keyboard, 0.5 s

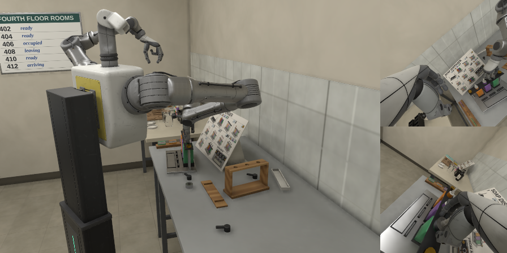R -28 539 1516, 0 100 0, -9 0 100, 37, tips 14 25 134, 25 77 135, 7 78 135, -11 44 71. L -216 145 1769, 0 100 0, -99 0 -10, 33, tips 14 -26 134, 25 -75 136, 7 -75 135, -11 -44 71. Base. Camera 1550, -1 30 96, 100 3 0

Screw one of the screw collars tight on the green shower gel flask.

R> d2 f1 w2 x2 thumb 0 -3 0 index 0 -4 0 middle 0 -4 0
